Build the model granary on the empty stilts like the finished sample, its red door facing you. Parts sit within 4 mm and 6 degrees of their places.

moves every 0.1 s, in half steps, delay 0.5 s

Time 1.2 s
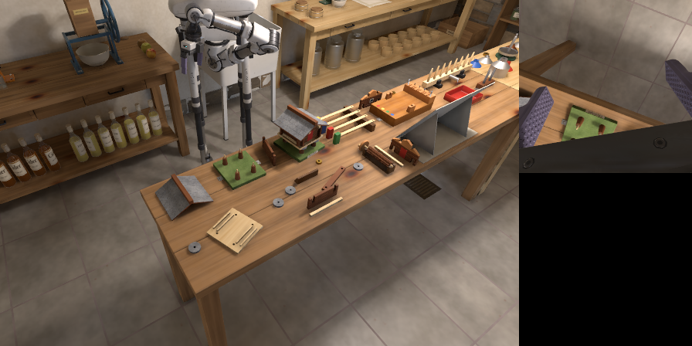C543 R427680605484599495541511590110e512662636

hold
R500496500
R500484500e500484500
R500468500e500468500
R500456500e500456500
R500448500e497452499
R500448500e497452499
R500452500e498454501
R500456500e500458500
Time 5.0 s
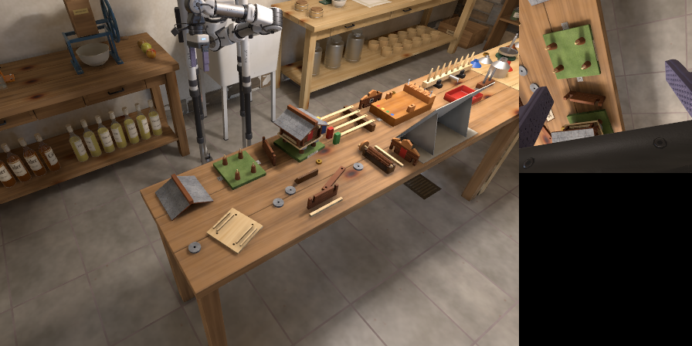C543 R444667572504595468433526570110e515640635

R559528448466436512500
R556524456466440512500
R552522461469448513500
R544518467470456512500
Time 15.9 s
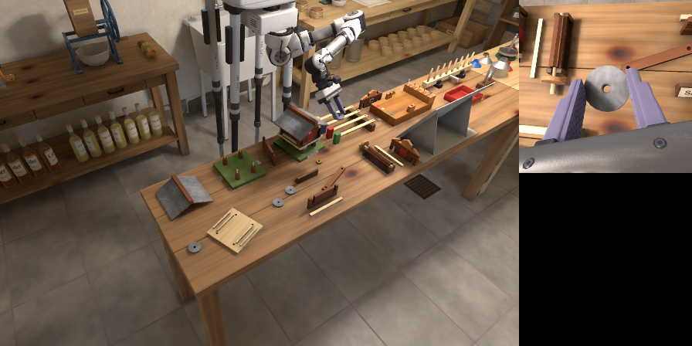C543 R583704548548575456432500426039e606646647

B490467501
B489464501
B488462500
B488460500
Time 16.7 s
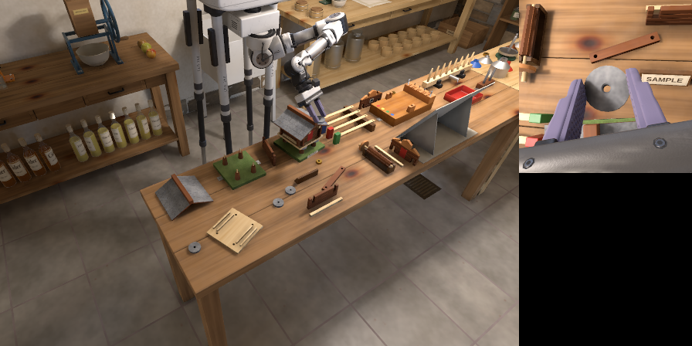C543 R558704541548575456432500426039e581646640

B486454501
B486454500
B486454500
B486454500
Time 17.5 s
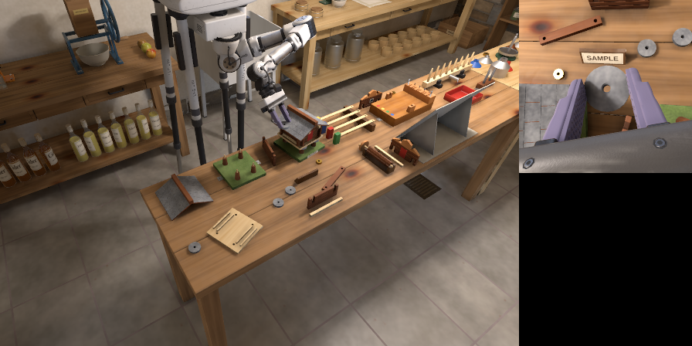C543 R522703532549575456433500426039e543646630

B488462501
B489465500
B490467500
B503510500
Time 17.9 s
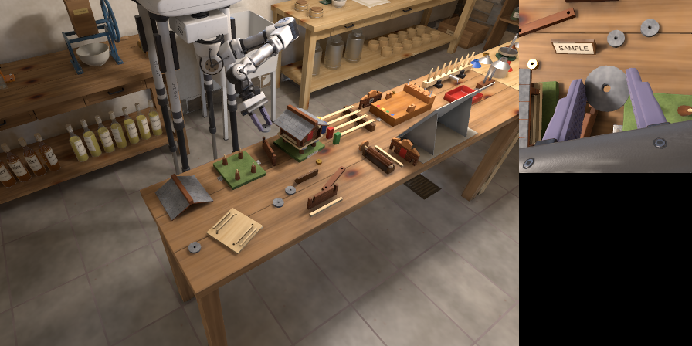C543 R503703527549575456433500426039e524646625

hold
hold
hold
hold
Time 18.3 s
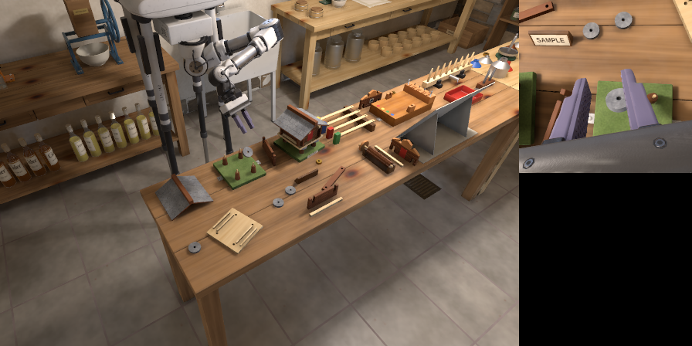C543 R488703523549575456433500426031e509646621

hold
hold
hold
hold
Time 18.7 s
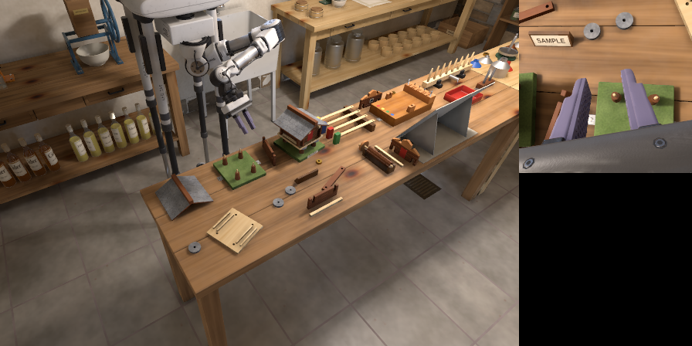C543 R496704525548576456433499426031e516646623

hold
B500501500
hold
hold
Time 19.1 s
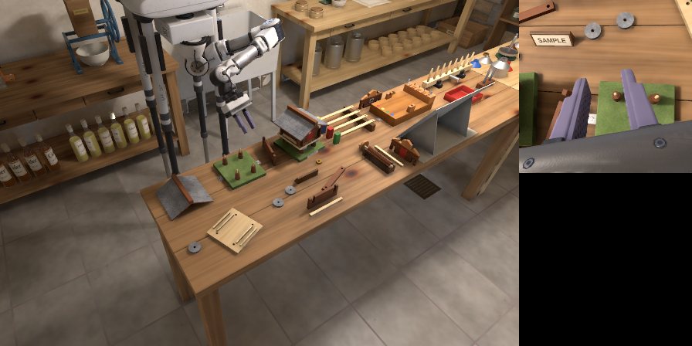C543 R493704524548576456433500426031e515646623

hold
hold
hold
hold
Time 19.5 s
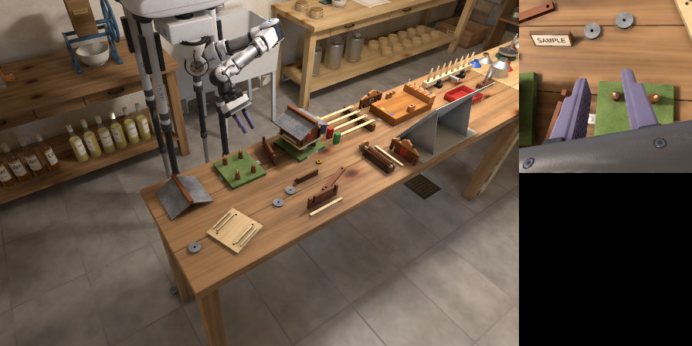C543 R492704524549575456433500426031e515646623

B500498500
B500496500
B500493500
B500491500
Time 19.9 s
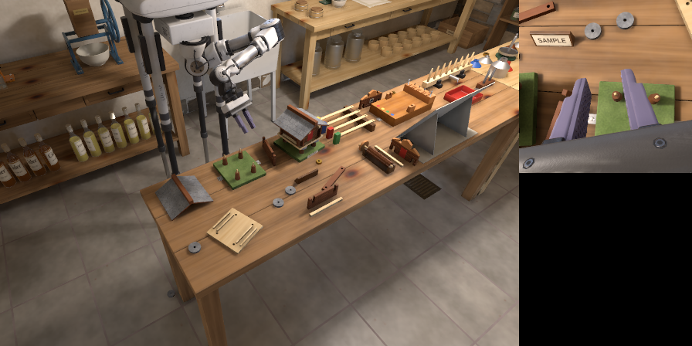C543 R492703524549575456433500426031e515646623

B500488500
B500486500
B500484500
B500482500
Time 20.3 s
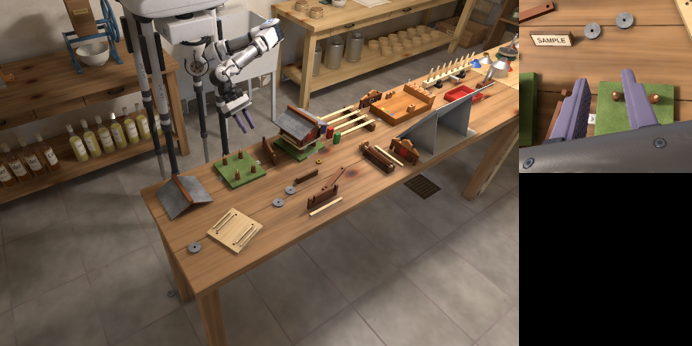C543 R492703523549575456433500426031e514646622

B500480500
B500477500
B500475500
B500473500
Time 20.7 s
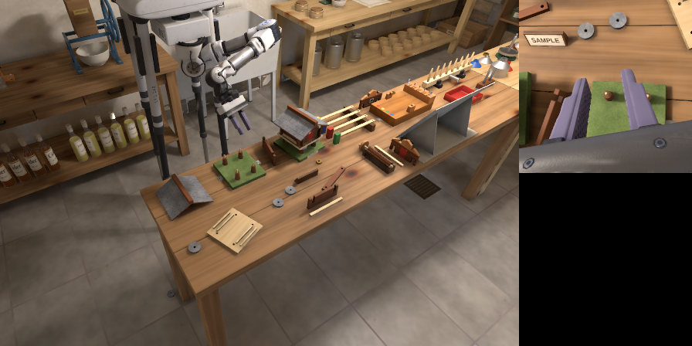C543 R486703520549575456433500426031e509646619

B500471500
B499469500
B499468500
B500466500
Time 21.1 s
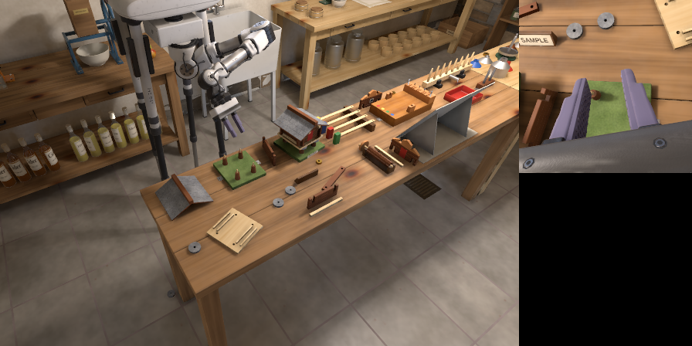C543 R478703515549575456433500426031e501646614

B500464500
B500462500
B500461500
B500460500
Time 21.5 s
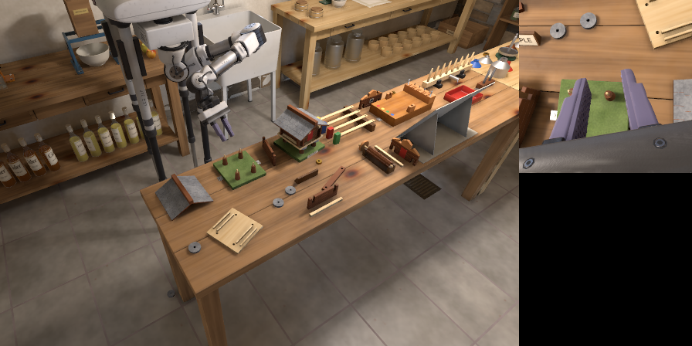C543 R469704509549575456433500426031e490646607

B500459500
B499457500
B499456500
B500455500
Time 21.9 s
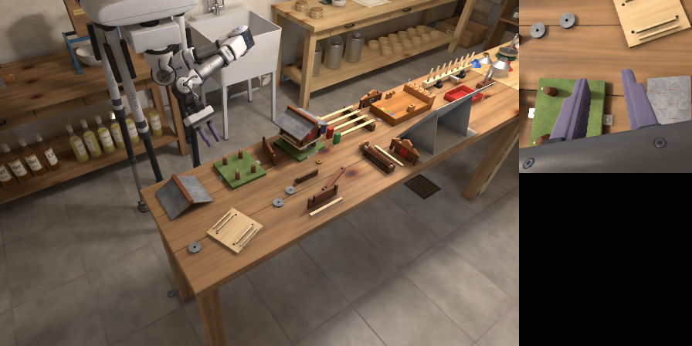C543 R456703501549575456433500426031e477646599

B500455500
B500454500
B500453500
B500453500
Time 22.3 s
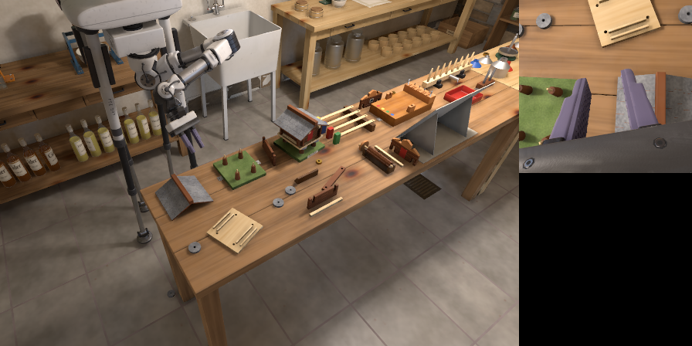C543 R441704492549575456433500426031e462646589

B499453500
B499452500
B500452500
B500452500
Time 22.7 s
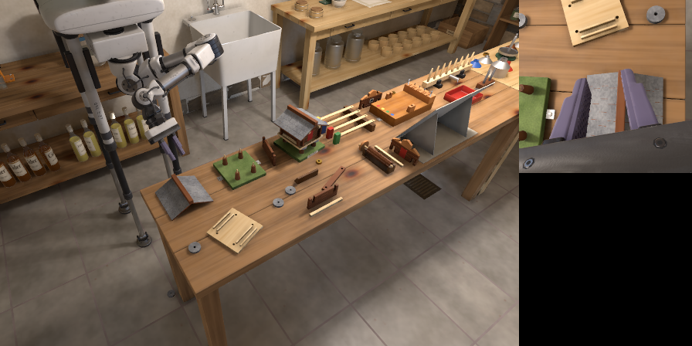C543 R425703481549575456433500426031e445646579

B500453500
B500453501
B500453500
B499454500
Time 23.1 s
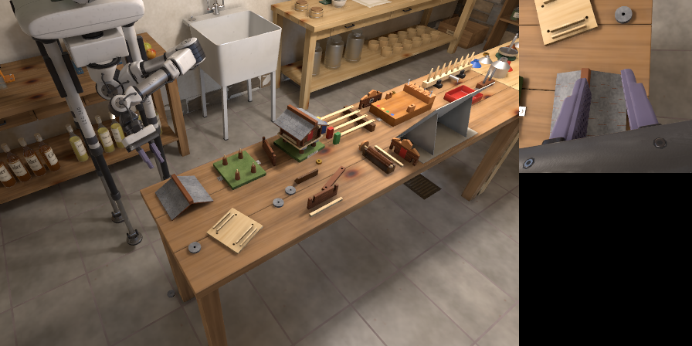C543 R408703471549575456433500426031e428646568

B499455500
B500455500
B500456500
B500457500
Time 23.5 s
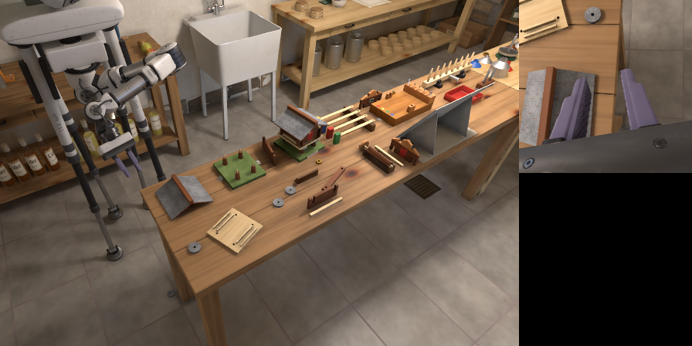C543 R391703460549575456433500426031e412646558

B500458500
B500460500
B499461500
B499462500
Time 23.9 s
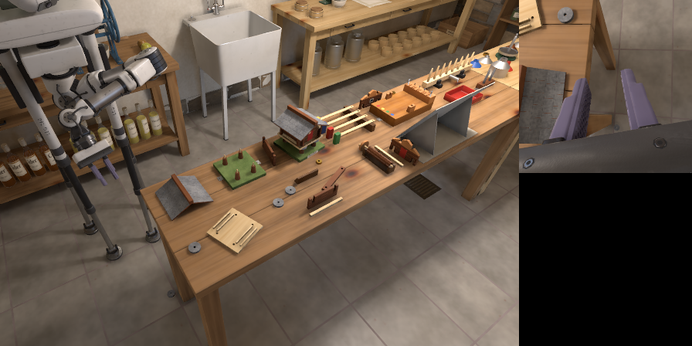C543 R375703450549575456433500426031e395646547

B500464500
B500466500
B500468500
B500469500
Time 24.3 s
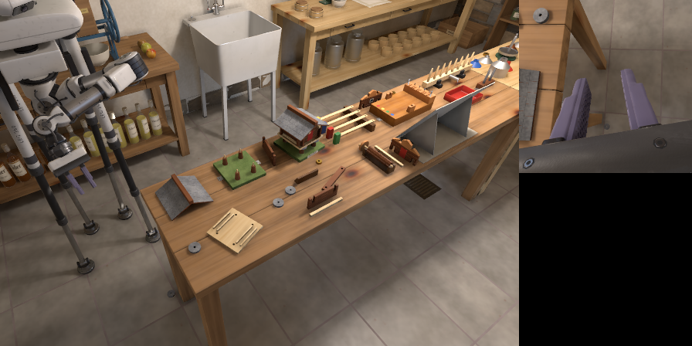C543 R360703440549575456433500426031e381646538

B500471500
B500473500
B500475500
B500477500
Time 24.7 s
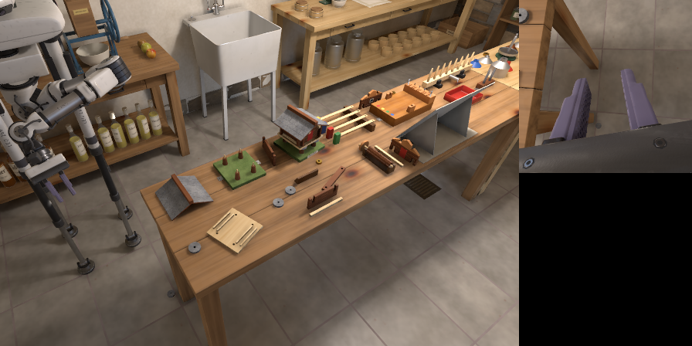C543 R347704432549575456433500426031e368646530

B500479500
B500482500
B500484500
B499486500
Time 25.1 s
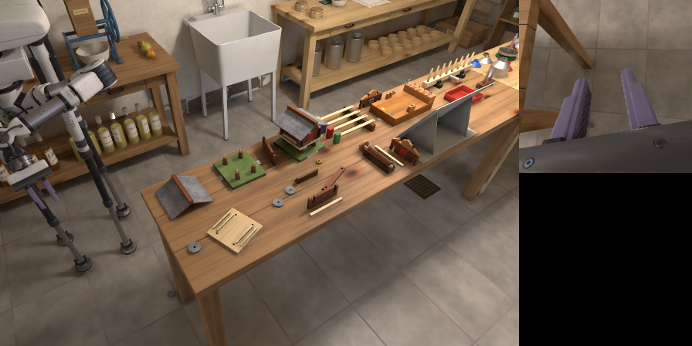C543 R337703426549575456433500426031e359646524

B499488500
B500491500
B500494500
B500496500
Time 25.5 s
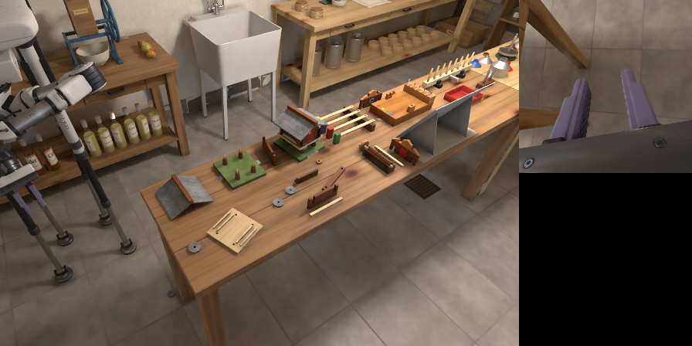C543 R330703421549575456433500426031e352646520

hold
hold
hold
hold
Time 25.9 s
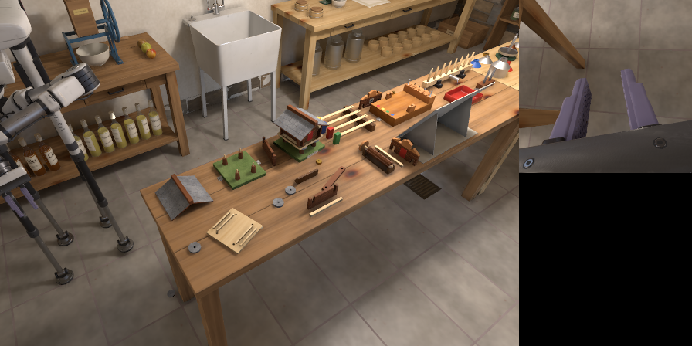C543 R326703419549575456433500426031e348646518

R500502500
R500508500e500508500
R500516500e500516500
R500524500e500524500
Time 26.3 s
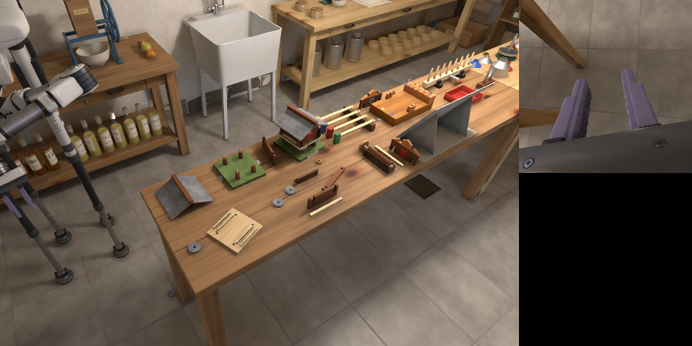C543 R325703419549575456433500426031e348646518

R500528500e500530500
R500534500e500536500
R500540500e500540500
R500546500e499542498
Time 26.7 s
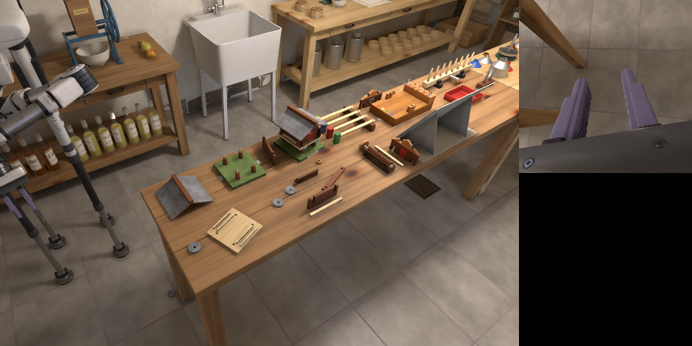C543 R325705419549575456433500426031e348648518

R500552500e501546497
R500550500e501546497
R500544500e500542500
R500542500e500542500
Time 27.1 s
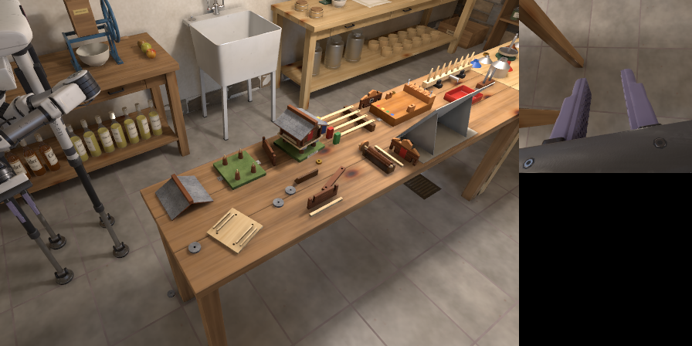C543 R325713419549575456433500426031e348655518

R500542500e500542500
R500542500e500542500
R500542500e500542500
R500540500e500542500
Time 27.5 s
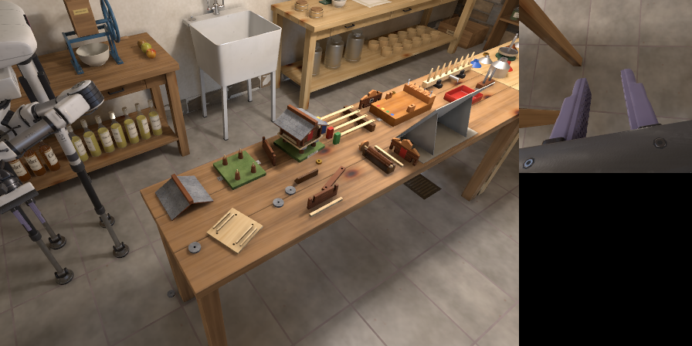C543 R325722419549575456433500426031e348665517

R500542500e500542500
R500540500e500542500
R500540500e500540500
R500540500e500540500
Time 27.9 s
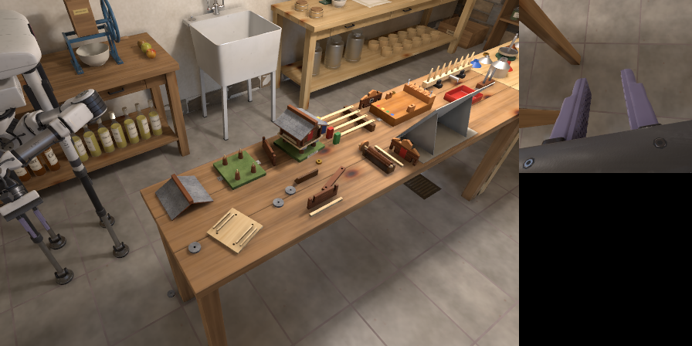C543 R325731419549575456433500426031e348674517

R500540500e500540500
R500540500e500540500
R500540500e500540500
R500540500e500540500
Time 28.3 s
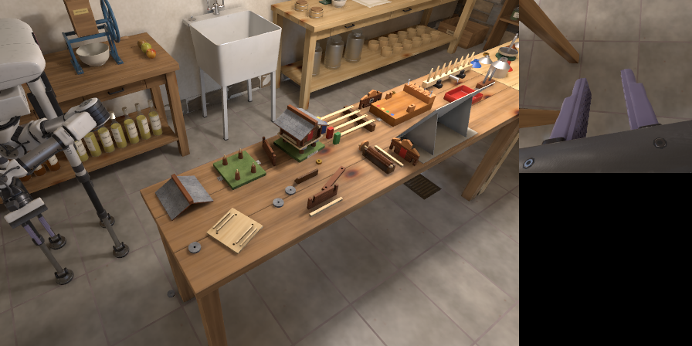C543 R325740419549575456433500426031e348682517

R500540500e500540500
R500540500e500540500
R500542500e500540500
R500542500e500540500
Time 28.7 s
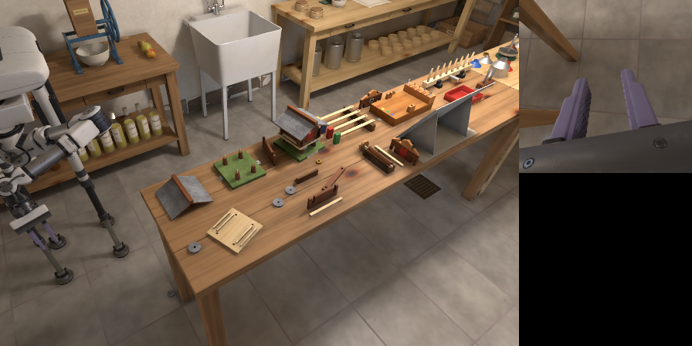C543 R325748419549575456433500426031e348691517

R500540500e500540500
R500540500e500540500
R500540500e500540500
R500538500e500540500
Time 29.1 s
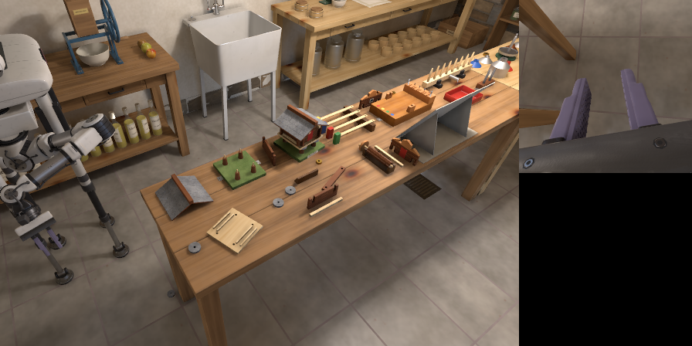C543 R325757419549575456433500426031e348699517

R500538500e500540500
R500538500e499540503
R500542500e499542503
R500546500e500546500
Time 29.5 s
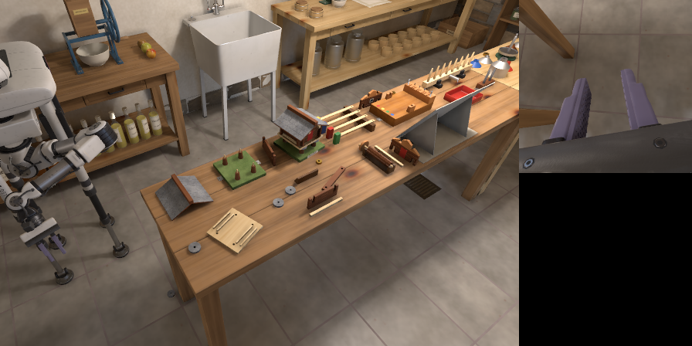C543 R325766419549575456433500426031e348708517

R500546500e500546500
R500546500e500546500
R500544500e500546500
R500544500e500544500
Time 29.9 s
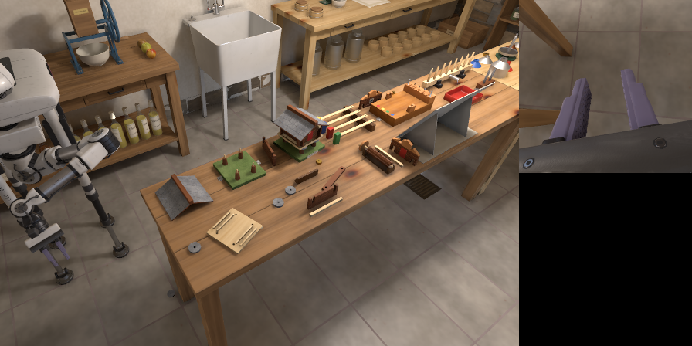C543 R325773419549575456433500426031e348717517

R500544500e500544500
R500544500e500544500
R500544500e500544500
R500544500e500544500
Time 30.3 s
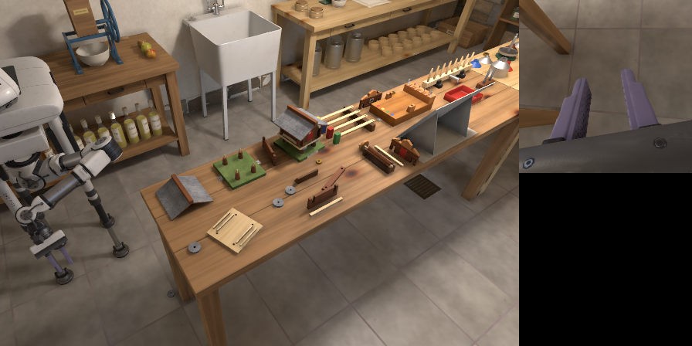C543 R325783419549575456433500426031e348726517

R500542500e500542500
R500536500e499540503
R500528500e497536504
R500522500e499526503
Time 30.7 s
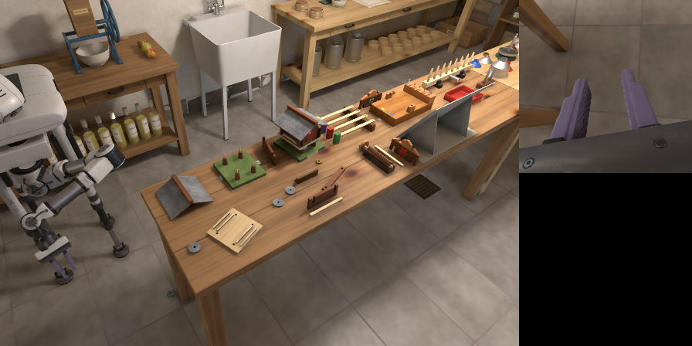C543 R325792419549575456433500426031e348736517

R500514500e500516500
R500508500
hold
hold
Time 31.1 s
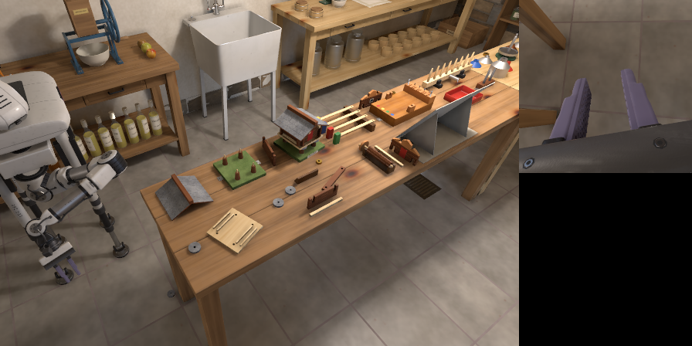C543 R325801419549575456433500426031e348744518

hold
R510522506500498500540
R522544513500494500540
R535566521500490500540
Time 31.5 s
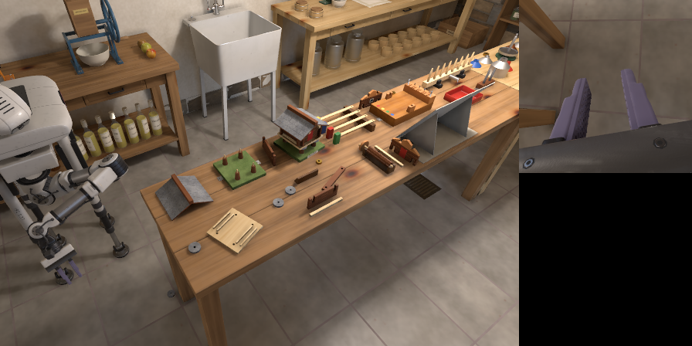C543 R325803419549575456433500426031e348746518

R542580526500486500540
R546590531501484502539
R547594532501482502500
R546596533501478502500e510550506
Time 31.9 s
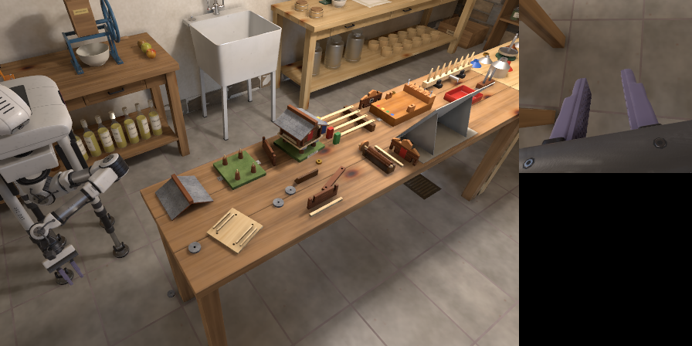C543 R328808420549575457434500425031e349748519

R545596536501478502500
R543596537500476500500
R544596539500474500500
R541596538503474501500e504560504
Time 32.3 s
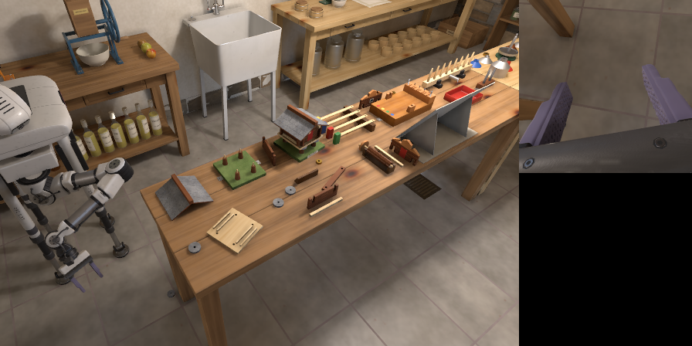C543 R337826426553576463443500418079e351758522

R540596540501474502500e502556504
R538596541501472502500
R537596542501472502500
R533598544501472502500
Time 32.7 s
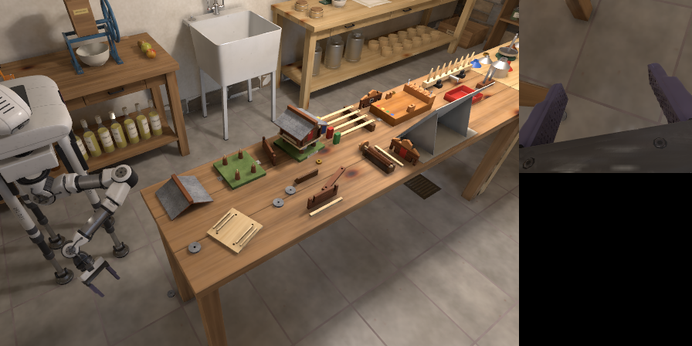C543 R346846433559576473458500409079e353771524

R531598545501470502500
R531596545501470502500e490560503
R529596546499472503500
R528596547498472501500
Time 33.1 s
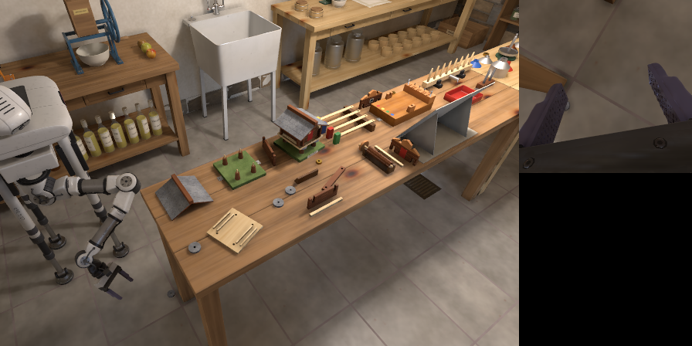C543 R355866442562577485477500403079e353784525

R525596550501472502500
R523596551501474502500
R520596550499474503500
R519596551498476501500
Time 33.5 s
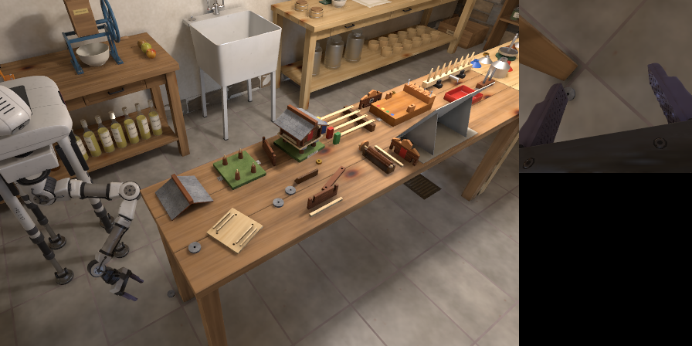C543 R362890453562578500501500400079e350797526

R519594551500476500500e476552501
R516596555501476502500e477548498
R513594554499478503500
R511592553498482501500
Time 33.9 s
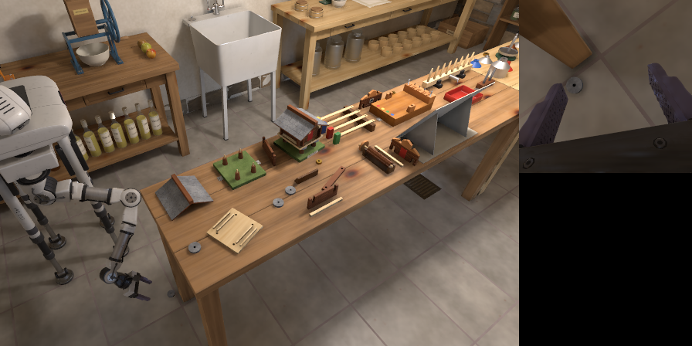C543 R366908462560579511518500402079e346810528

R509586549500484500500
R504574545500488500500
R503560537498490501500
R503546528498494501500
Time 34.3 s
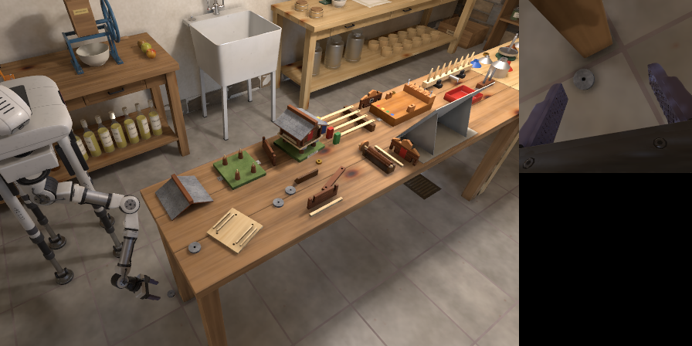C543 R370928473557580521535500406079e341822528

R502534521500496500500
R501518511
hold
R500500500
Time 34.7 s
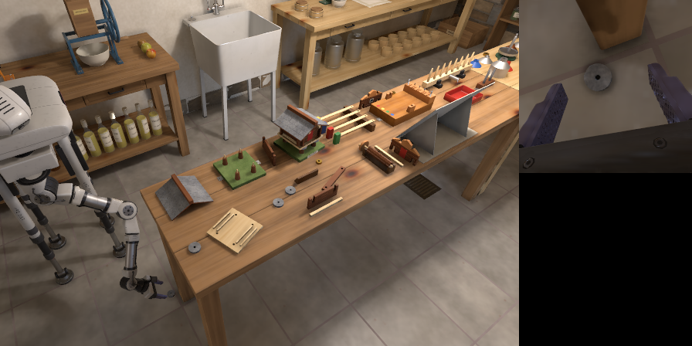C543 R371945483554580527545500410079e335831528

hold
R501502502500500500480
R508514507
R515530513
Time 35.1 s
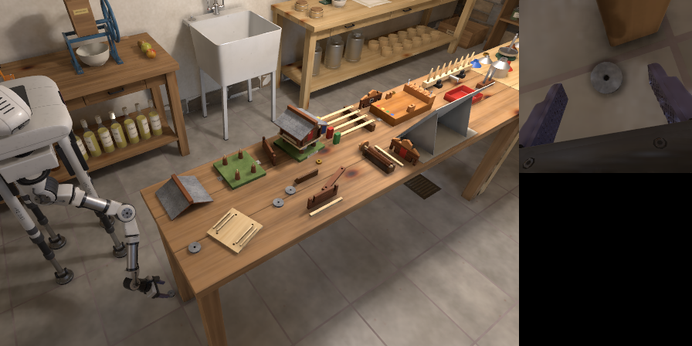C543 R372949485554580527545500411079e333833527

R518542513
R518548513
R514550511
R510548506
R503538501
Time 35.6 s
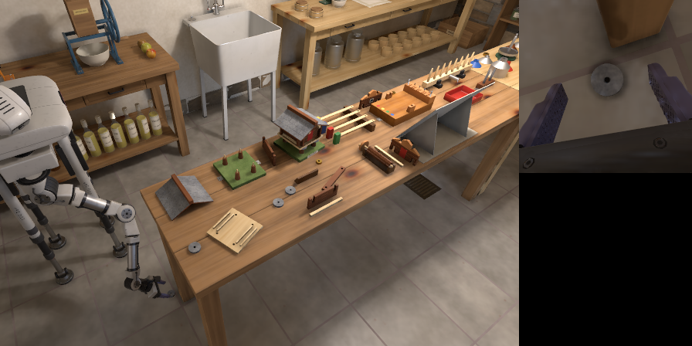C543 R373952487554580527546500411071e332835527

R500526500
R500514500
hold
hold
